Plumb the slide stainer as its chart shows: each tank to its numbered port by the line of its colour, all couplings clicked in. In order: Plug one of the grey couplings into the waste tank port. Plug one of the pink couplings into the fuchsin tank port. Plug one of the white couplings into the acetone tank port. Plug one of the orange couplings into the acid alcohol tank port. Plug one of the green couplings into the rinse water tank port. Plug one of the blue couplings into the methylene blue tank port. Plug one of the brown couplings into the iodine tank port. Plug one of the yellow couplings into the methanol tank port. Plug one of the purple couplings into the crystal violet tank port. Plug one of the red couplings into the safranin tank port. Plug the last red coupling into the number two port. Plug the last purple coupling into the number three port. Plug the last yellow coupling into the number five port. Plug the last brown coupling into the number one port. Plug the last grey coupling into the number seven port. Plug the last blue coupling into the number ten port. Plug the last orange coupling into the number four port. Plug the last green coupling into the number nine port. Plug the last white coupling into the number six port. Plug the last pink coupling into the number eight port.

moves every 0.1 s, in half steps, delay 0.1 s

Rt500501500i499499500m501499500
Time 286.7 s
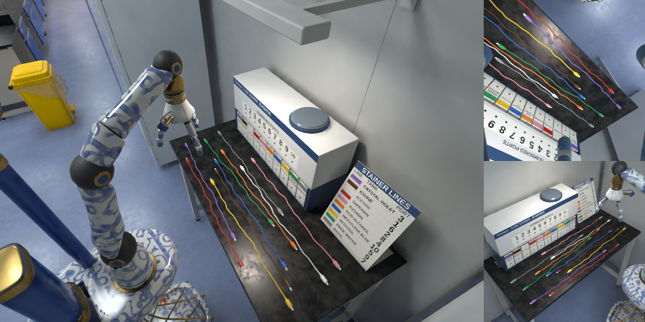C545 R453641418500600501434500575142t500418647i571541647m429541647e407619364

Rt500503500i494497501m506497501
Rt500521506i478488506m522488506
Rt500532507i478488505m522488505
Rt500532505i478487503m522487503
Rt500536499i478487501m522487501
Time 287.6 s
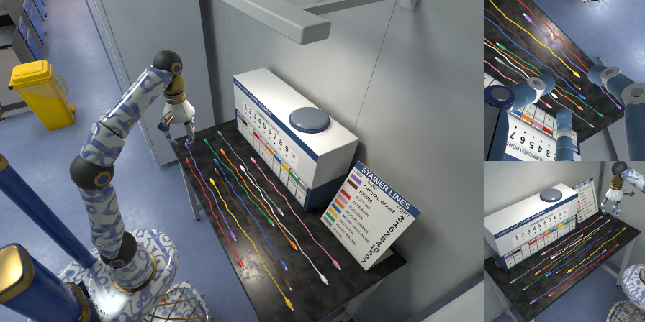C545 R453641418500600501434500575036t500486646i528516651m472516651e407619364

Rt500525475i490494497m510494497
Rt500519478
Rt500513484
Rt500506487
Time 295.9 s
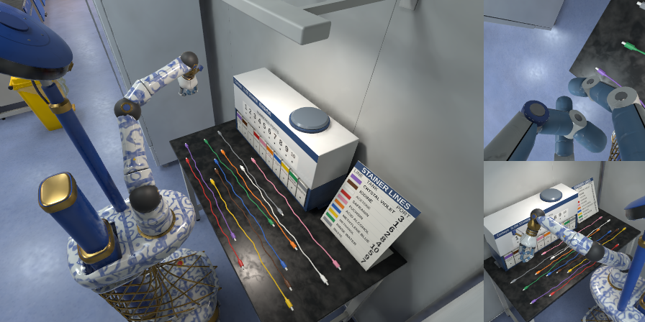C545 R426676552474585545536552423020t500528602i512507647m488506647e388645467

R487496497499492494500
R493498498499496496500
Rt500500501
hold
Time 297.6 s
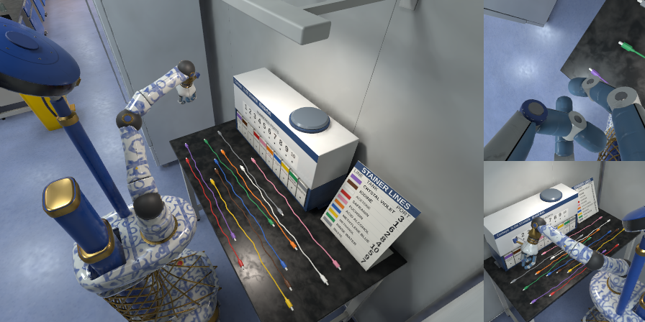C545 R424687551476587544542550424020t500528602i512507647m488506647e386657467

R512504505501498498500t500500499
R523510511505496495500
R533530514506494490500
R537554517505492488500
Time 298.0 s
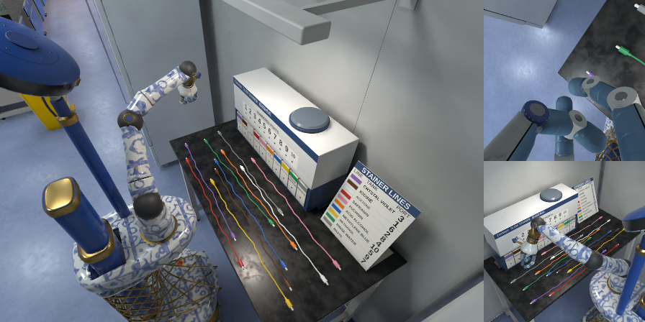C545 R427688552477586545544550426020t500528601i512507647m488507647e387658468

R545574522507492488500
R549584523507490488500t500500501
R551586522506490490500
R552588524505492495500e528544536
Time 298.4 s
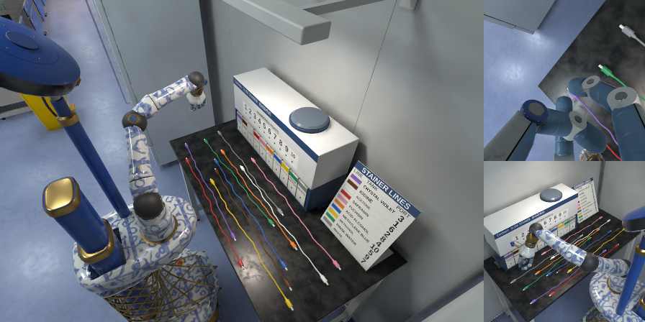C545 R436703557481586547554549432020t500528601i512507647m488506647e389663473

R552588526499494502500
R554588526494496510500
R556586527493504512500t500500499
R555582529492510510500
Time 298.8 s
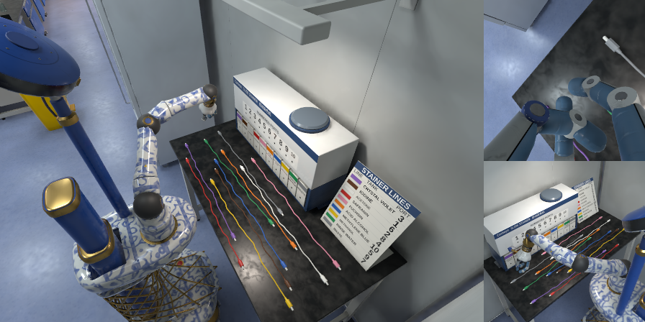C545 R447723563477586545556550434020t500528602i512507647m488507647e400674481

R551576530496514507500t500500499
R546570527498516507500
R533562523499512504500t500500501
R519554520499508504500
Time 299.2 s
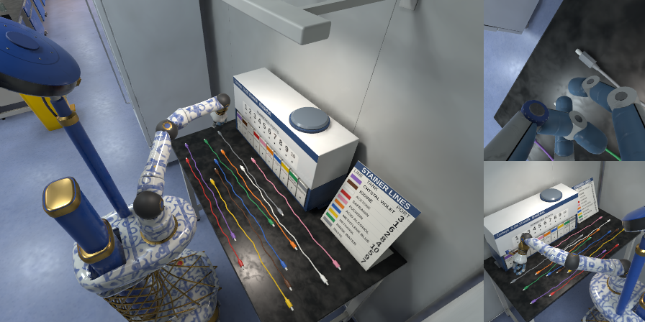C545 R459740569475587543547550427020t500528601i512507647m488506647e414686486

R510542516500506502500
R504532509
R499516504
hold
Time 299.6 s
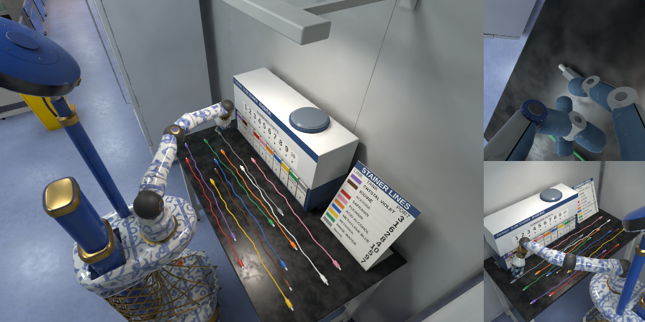C545 R462750572475587543543550425020t500528602i512507647m488506647e419693488

Rt500500499
hold
R500500500
R501510498500502500500
R501520496
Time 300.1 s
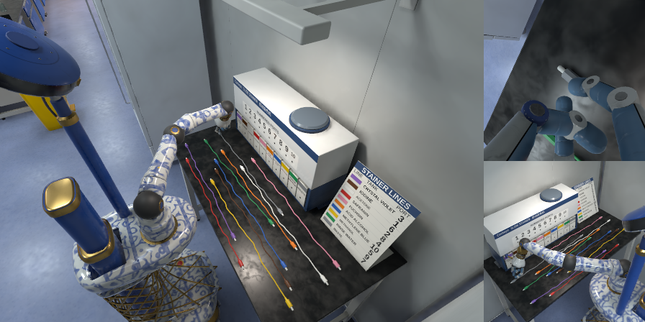C545 R461751573475586544543550425020t500528601i512507647m488507647e419693488

R501524496t500500501
R503526495500502500500
R501526496
R500526498
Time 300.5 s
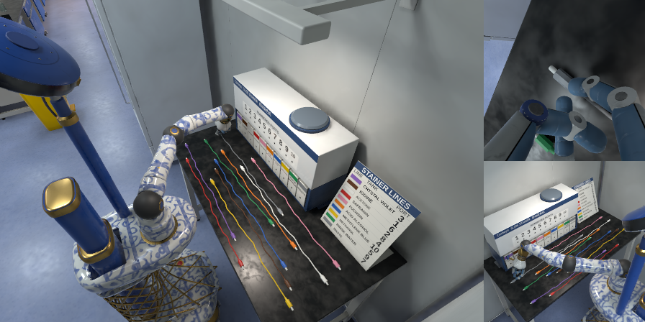C545 R462756572476586544541550424020t500528602i512507647m488506647e417694488

R500522498
R502516500t500500499
R500508500e497512503
Rm500501500
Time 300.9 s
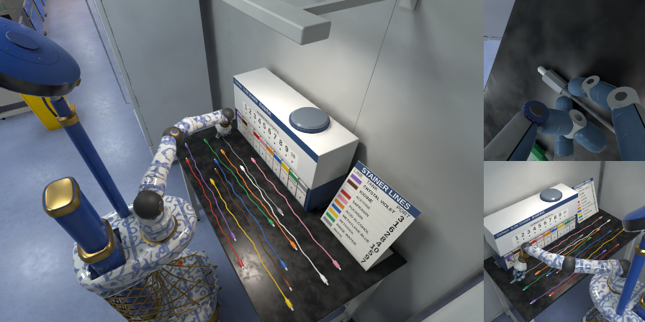C545 R462761571476586544541550424020t500528602i511506646m488506646e417696489

Ri501502501m500503501
Ri501504501m499504501
Rt500500501i491498497m509498497
Ri482492488m518492488
Ri484492490m516492490
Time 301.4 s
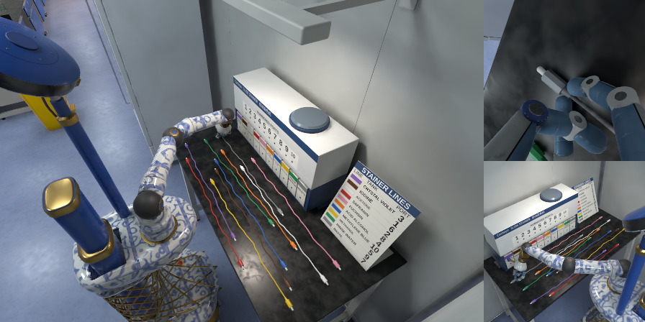C545 R462761571476586544541550424018t500528601i510506646m490506646e417697489

Ri486495491m514495491
Ri487499493m513499493
Rt500500499
Rt500500498
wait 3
R504486491500506498500
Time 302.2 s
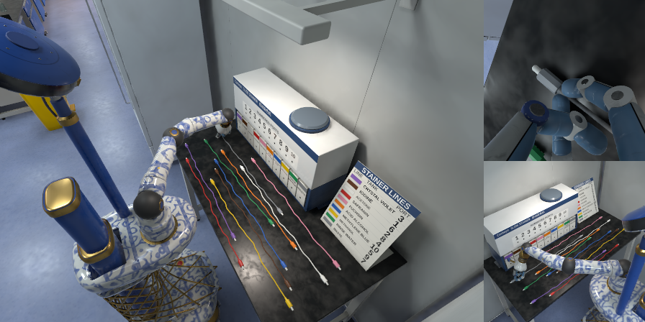C545 R462761571476586544541550424014t500528600i509501644m491501644e417698489

R509472479501512498500
R517466461503516495500
R526470442502520491500
R532474424503522487500
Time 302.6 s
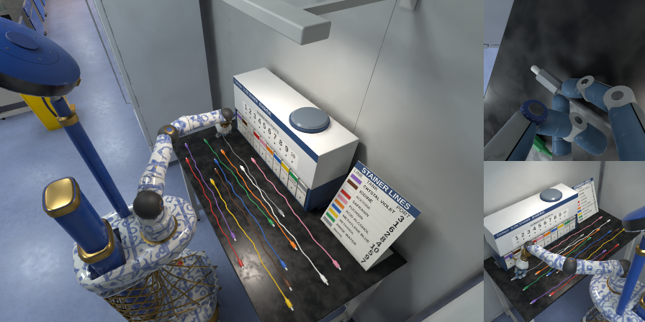C545 R465756565483586548535550421014t500528600i509501644m491501644e408689488

R537478410503522487500
R540482405502522485500e451470488
R542486405502524485500e456480490
R542490405500524485500
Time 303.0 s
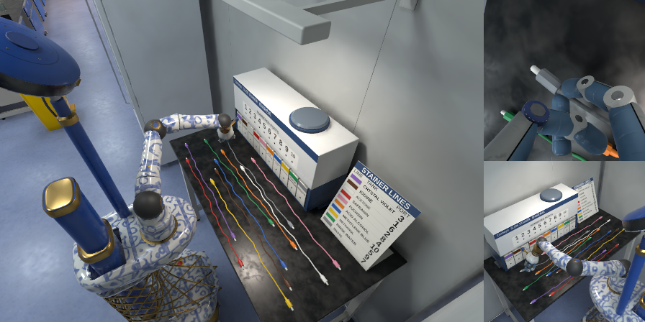C545 R473752549498585552528550418014t500528600i509501644m491501644e399683486

R544490404498522486500
R544492406498522486500
R544492406499524488500e488494495
R544494406498524490500e496500499
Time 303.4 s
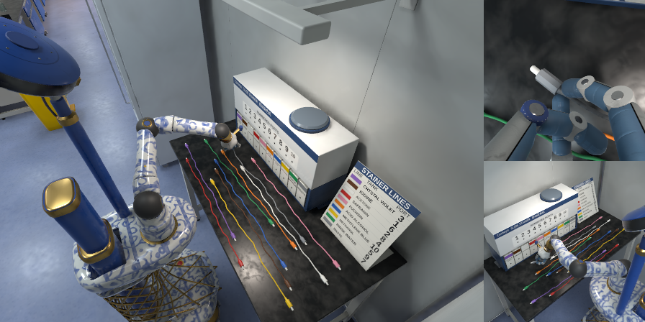C545 R483749528517584552518549415014t500528600i509501644m491501644e393678483

R547494408496524493500e504496499
R549494407497526495500e516496500
R549496407500526498500e523496500
R549498409500528502500e535492499
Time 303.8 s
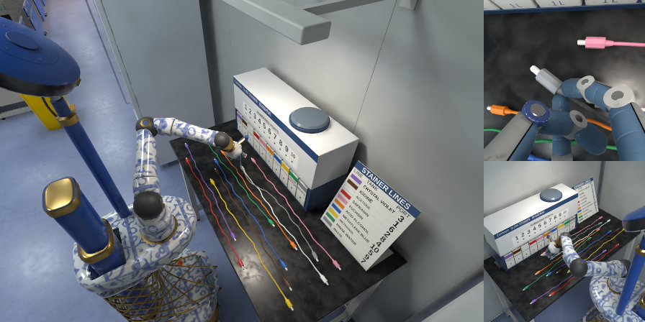C545 R493748507531583547505548412014t500528600i509501644m491501644e395677483

R552498411499528504500e545492499
R552498412500528508500e555494498
R552498412502530510500e561494495
R554498412502530510500e566494492
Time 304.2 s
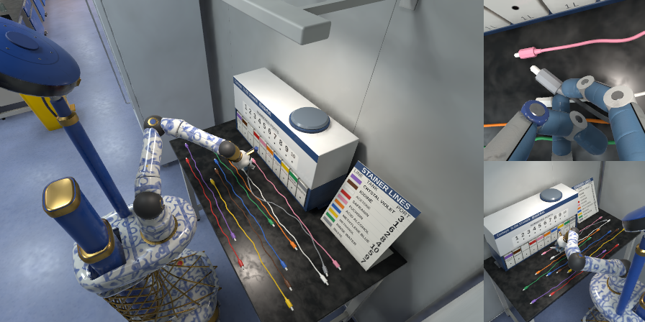C545 R505747487537584541485549414014t500528600i509501644m491501644e405675482

R554496412502530510500e569494489
R554496412504532509500e570496484
R556496413506532509500e574498481
R556494413506530509500e575498477
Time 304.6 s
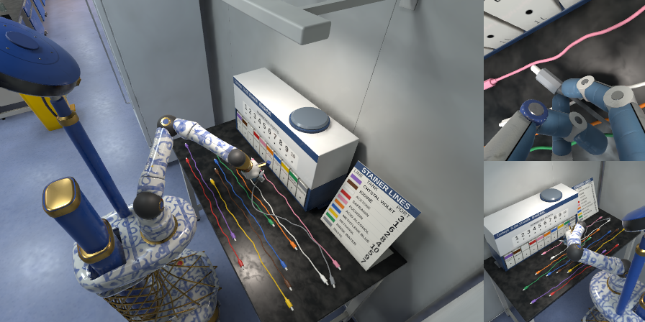C545 R517747468539585534462549422014t500528600i509501644m491501644e420674480

R556494413506530509500e574500473
R557494415506532509500e575504469
R560498419508532508500e574506465
R560504429508530506500e568512466
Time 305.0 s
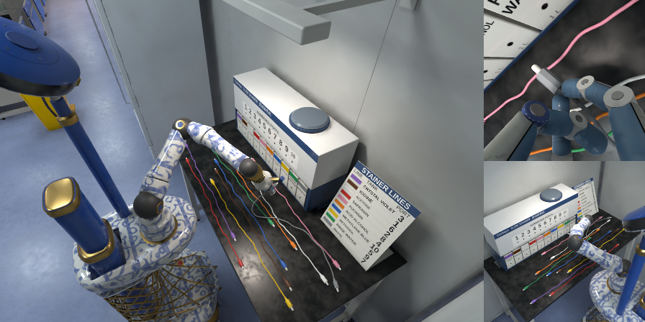C545 R530746448540587529441549436014t500528600i509501644m491501644e438674474

R561508441507528504500e561518470
R556514461505524503500
R550518477504520501500
R537518493502514500500
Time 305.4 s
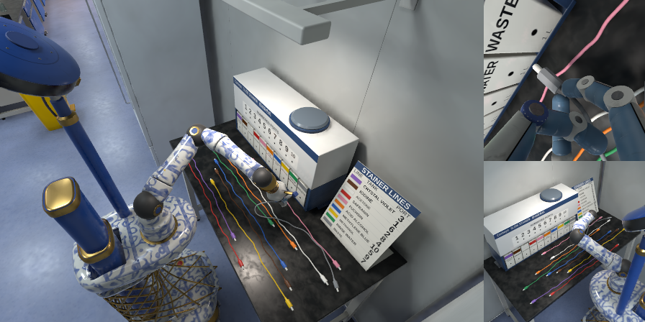C545 R543748435541587526427549453014t500528600i509501644m491501644e452678467

R526516504500508498500
R514508505
hold
hold
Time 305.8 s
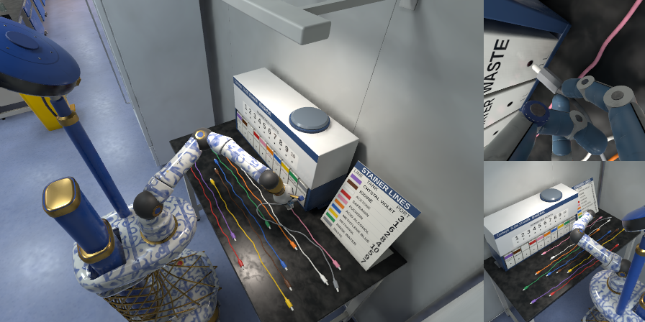C545 R550751435543587523423549459014t500528600i509501644m491501644e456681465

R499500502
hold
hold
R502500501500498500500
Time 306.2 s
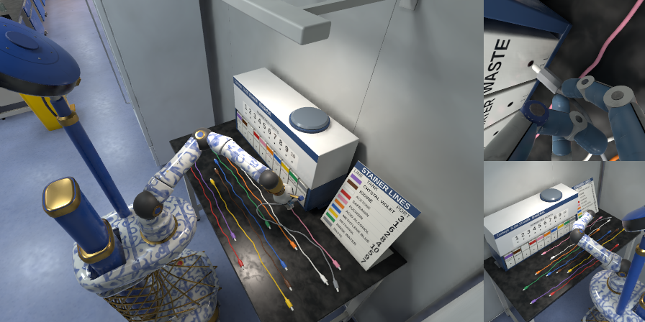C545 R549751435544587523424549459014t500528600i509501644m491501644e456681465

hold
R503500503499498502500
R505500503499496502500
R507500502
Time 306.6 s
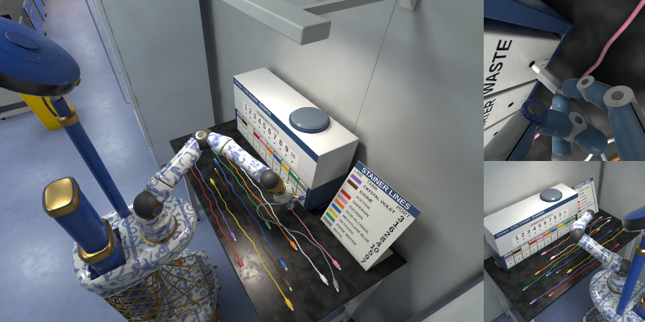C545 R550751435543587523424549457014t500528600i509501644m491501644e456681465

R507500502
R507498504
R509498504
R512496505
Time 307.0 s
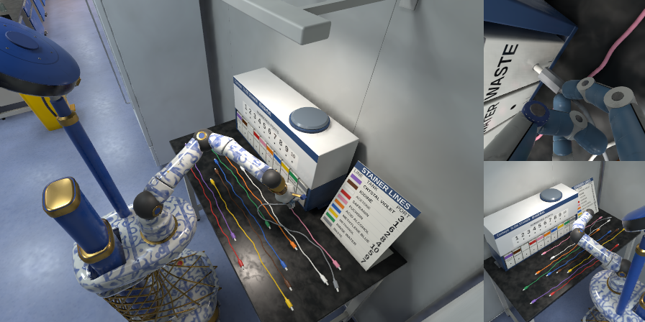C545 R551751436542588524424548456013t500528600i507502643m492502643e457682465

R513496509
R510498508
hold
hold
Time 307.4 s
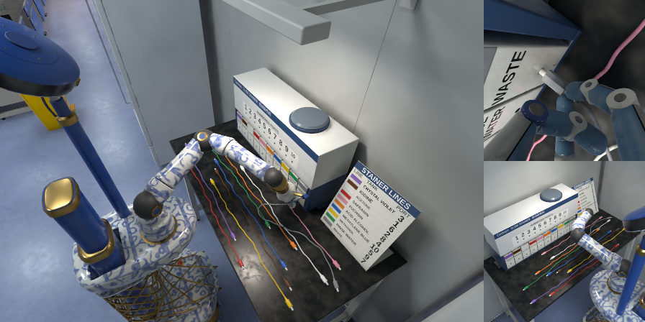C545 R553751437542588523424548456015t500528600i507506644m493505644e458682464

hold
R505496505
R508492506
R510492508
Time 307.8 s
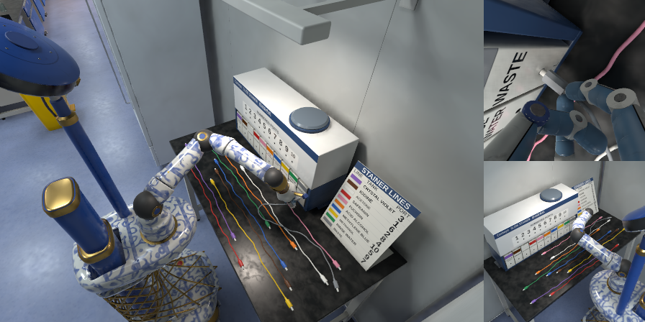C545 R553751437542588523424548456015t500528600i507506644m493505644e458682464

R513496509
R517498510
R519496512
R520494514t500500502
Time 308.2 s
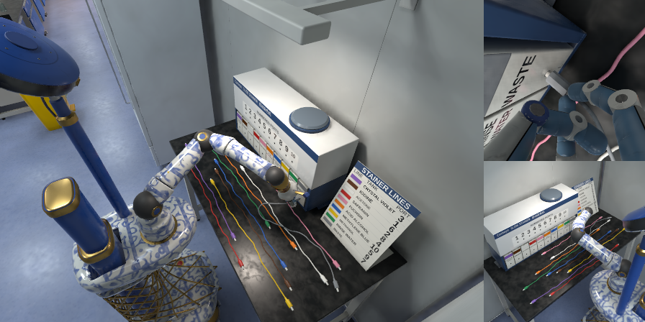C545 R554749437541588523424547456018t500528600i507509645m492509645e459682463

R522494513i488488491m513488491
R519496512i488488491m513489491
hold
R503504503
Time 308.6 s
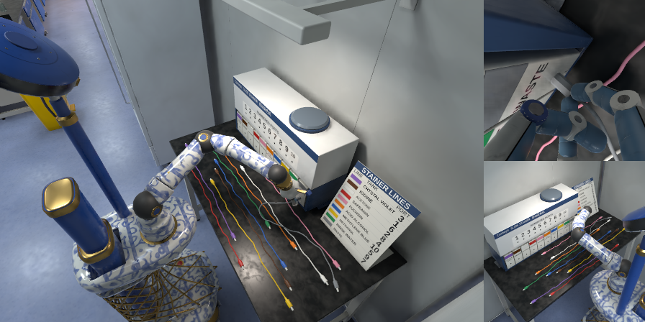C545 R556748438541588523423547456022t500528602i508512645m491512645e459682463

R494510500t500500498e494504508
R491510498e494504508
R491508498e495502505
R496506499i486496492m512496493
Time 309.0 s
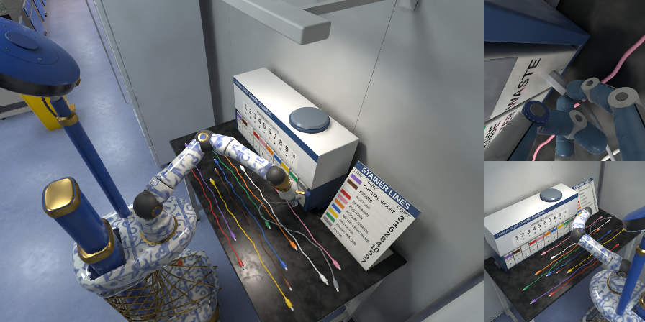C545 R554750438542588524424548456015t500528600i509504644m492504643e458683464

R498502500t500500501m511499494
Rt500500502
hold
Ri505503499m493504501
Ri509505499m489506501
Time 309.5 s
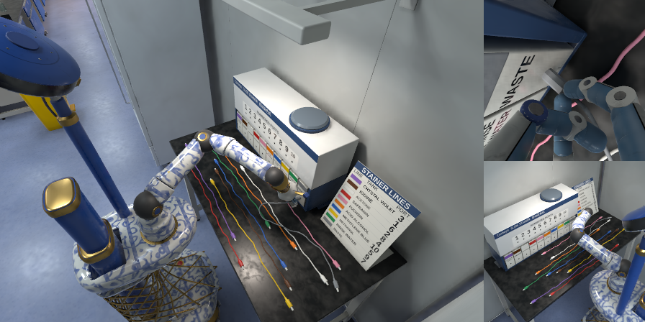C545 R554750438542588524424548456014t500528602i509503643m493503643e458683464

Rm490506500
Rt500500499i506504501m494504502
Rt500500498i499500503m501500502
Rt500500499i495498503m504499503
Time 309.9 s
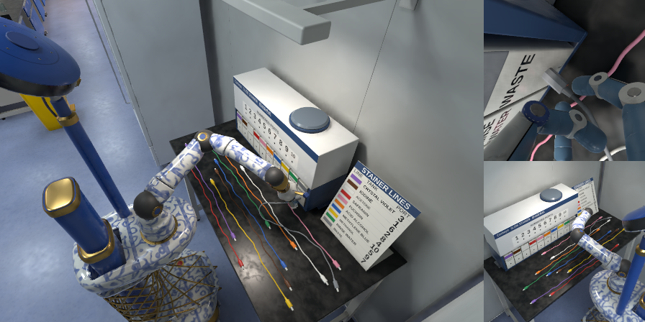C545 R554750438542588524424548456028t500528602i517508643m483509644e458683464

Rm505498502
Rt500500501i497499502
Rt500500501
hold
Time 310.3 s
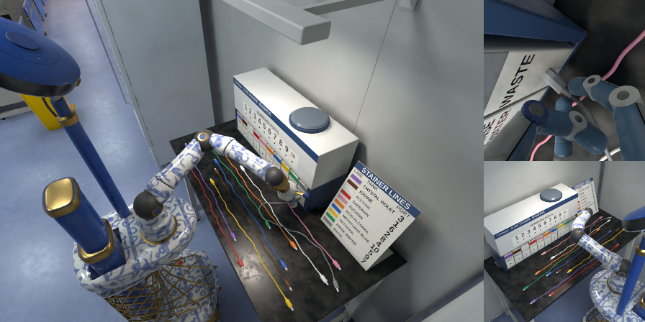C545 R554750438542588524424548456022t500528601i513507647m487507647e458683464

Rt500500501i499500500m501500500
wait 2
R491490498500494500500
R484482500498488499500t500500499
R477482506497482497500
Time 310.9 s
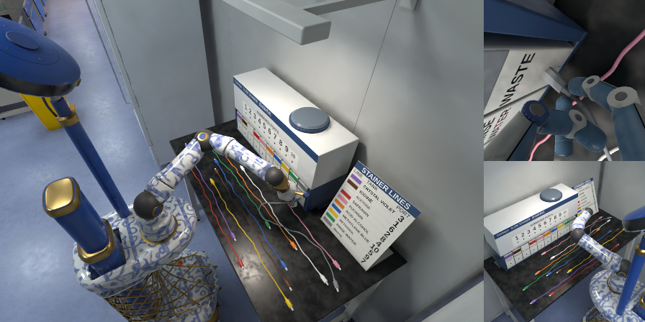C545 R553749437542588524425548455021t500528603i512507647m488507647e458682464

R470486512497476497500
R464492520495470497500t500500501
R459498527495468497500
R456502532495466495500
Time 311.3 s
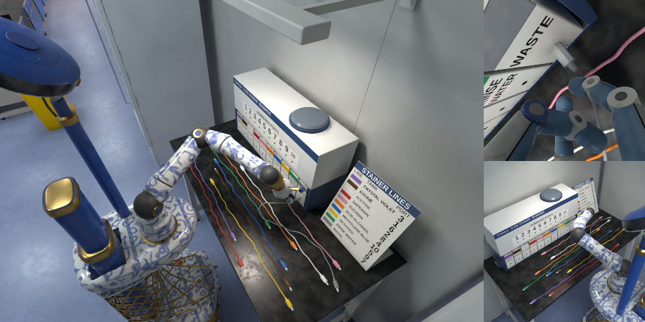C545 R547746440540587529436549441021t500528602i512507647m488507647e454678465

R453504535495466495500e471492518
R450506538494466493500e467496523
R448508540494466491500
R447510542493466489500t500500499
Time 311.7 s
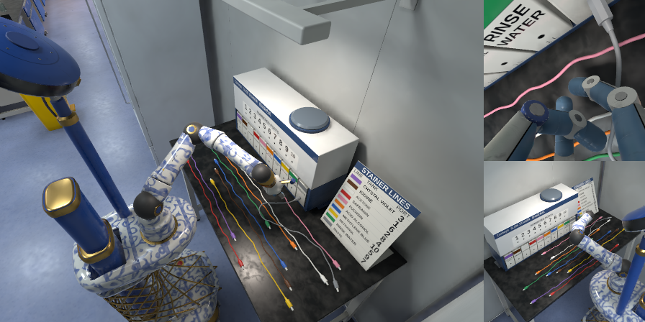C545 R536747448536587535456549425021t500528603i512507647m488507647e447675469

R447510544493468487500
R448510546495468487500t500500499
R448510548495468489500e454498520
R454508553497468488500t500500501e457502519
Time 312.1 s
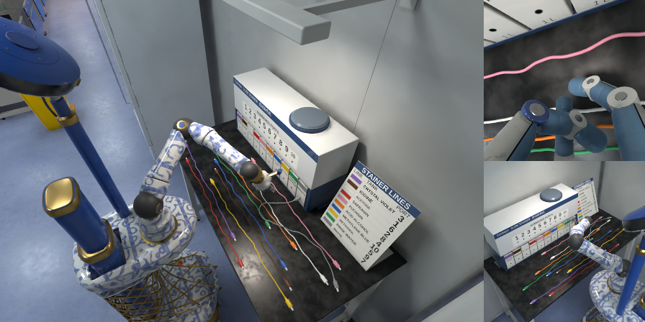C545 R524749458535585540481548414021t500528602i512507647m488507647e436673474

R461508557497466488500e463502516
R469506564499466490500e472502511
R476504568500466492500e480504509
R483502572500466494500e487504507
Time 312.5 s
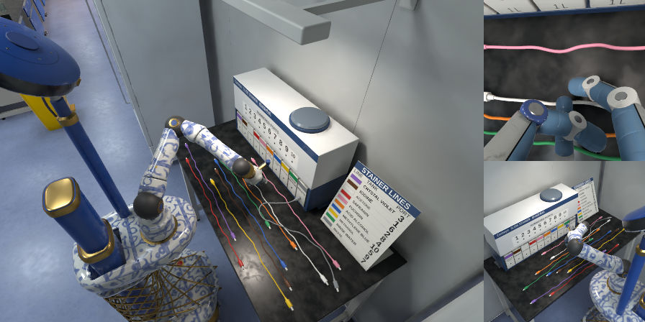C545 R515751471532583547508547412021t500528603i512507647m488507647e427673478

R489500577501464496500e495506505
R494500580501464496500t500500499e503510503
R497500577503466497500e507512504
R497504571503468497500
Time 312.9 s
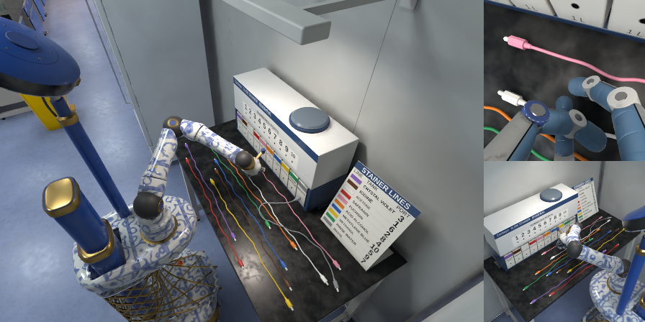C545 R512751488521582554533546417021t500528602i512507647m488507647e425675479

R499508562503470497500
R496512550501476498500
R498514540501480498500t500500501
R499518527503484497500
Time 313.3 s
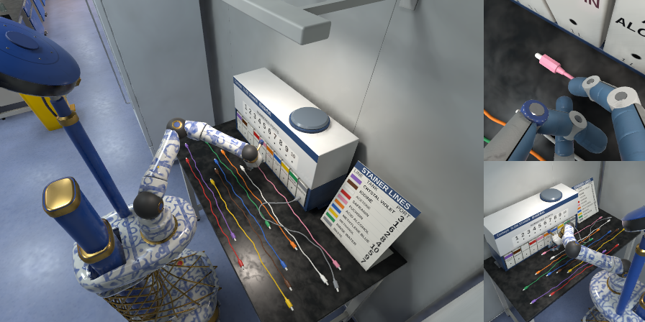C545 R511753502510581558551546427021t500528602i512507647m488507647e428678480

R498520515503490497500
R498512507
R500502502500498500500
Rt500500499
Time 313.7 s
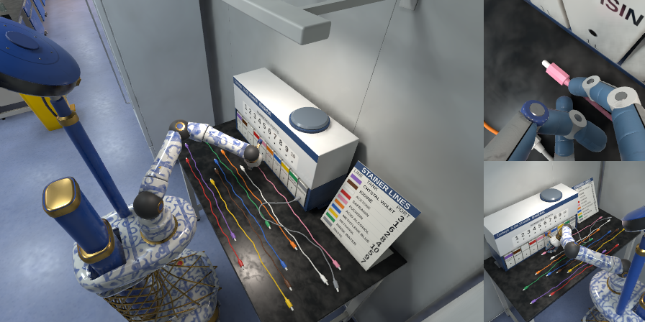C545 R510757507506580560558546433021t500528603i512507647m488507647e430681481

Rt500500498
R498500500t500500499
R500508506
R501516512500502500500t500500501
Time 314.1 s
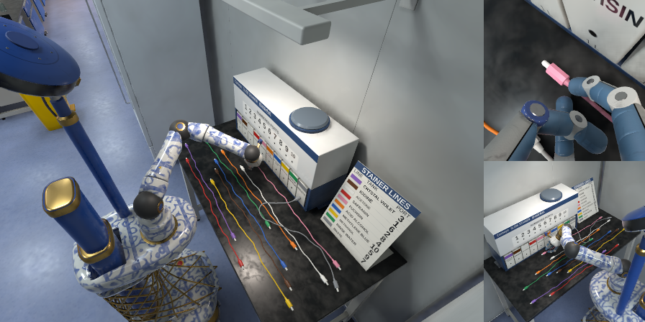C545 R510757507506580560558546433021t500528601i512507647m488507647e430681481

R501518510
R499516504
R500510500
Rm497502502
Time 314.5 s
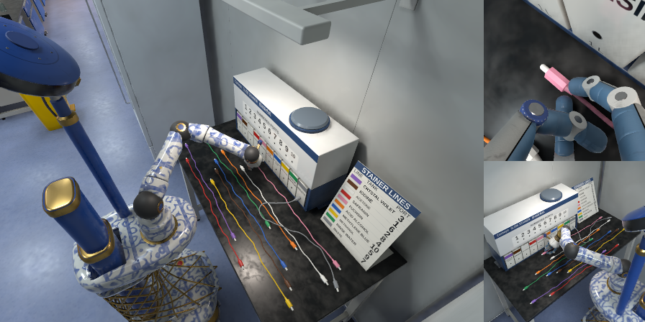C545 R510760509506580560558546433019t500529602i512507647m490505646e430683481

Rm495505503
Rt500500499i499501499m492508504
Ri491496497m507499497
Ri482491489m516493489
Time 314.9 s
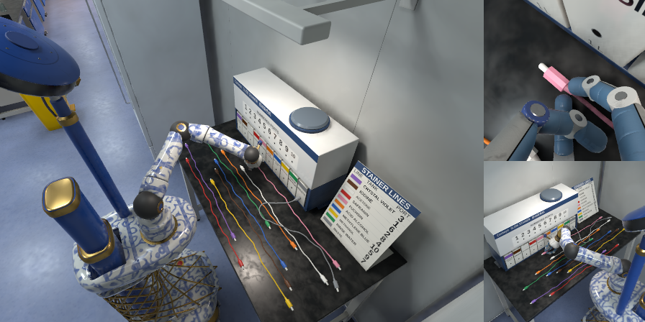C545 R510760508506580560558546433019t500528602i512506647m491504645e430683481

Ri485492490
Rt500500501i487495492m512496492
Ri489500494m512499493
Ri490501495m512499494
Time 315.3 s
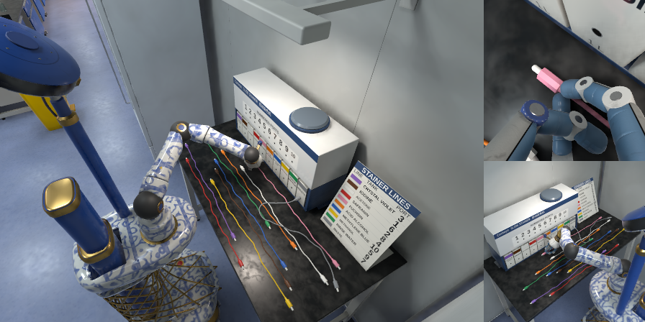C545 R510761509506580560558546432012t500528601i507500643m493500643e430683481

hold
Ri490501496
Rt500500499
hold
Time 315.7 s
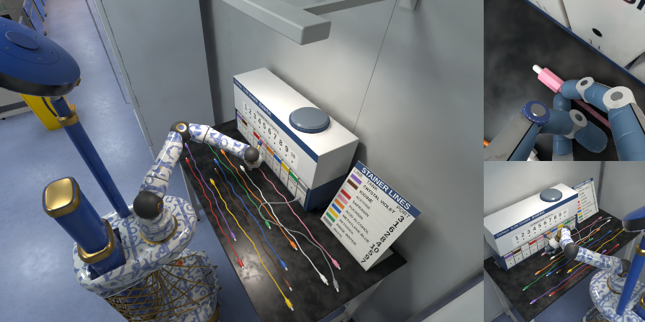C545 R510761509506580560558546433012t500528602i507501643m493501643e430683481

hold
R488490495500506502500
R479480489499512502500e466484504
R476476487499518502500e458482505
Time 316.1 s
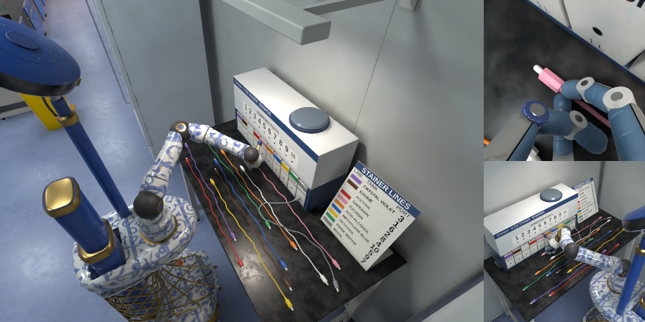C545 R509760508507580560556546432012t500528601i507502644m493502643e429682481

R479478491497524505500e457480503
R484480494496530507500e457484503
R487484497496532509500
R492486500498534509500
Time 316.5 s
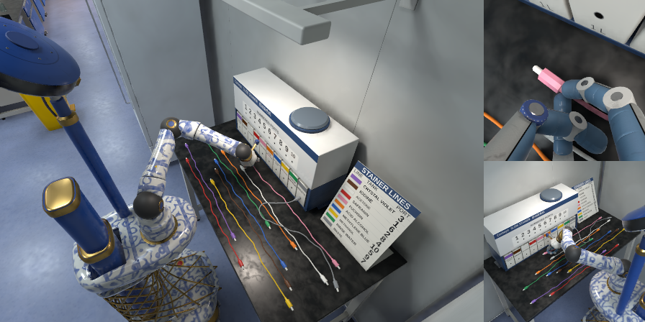C545 R505755506515581556541547422012t500528601i507502644m493502643e419678482

R496488499498536509500
R496490501498534509500
R496492501498534509500
R496490501498536509500
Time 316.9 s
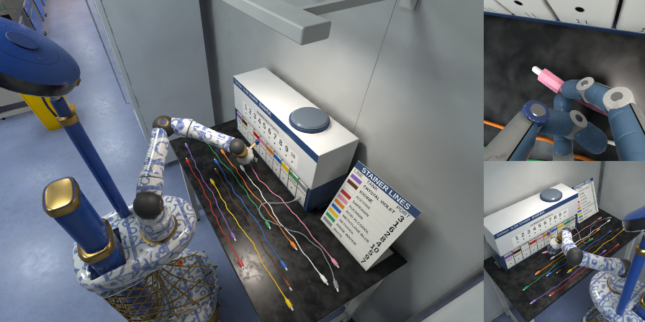C545 R504753506524584549513547413012t500528601i507502644m493502643e410675482

R496490501500536508500
R497490503501534510500e474506504
R497490503501534510500
R496490501502534508500
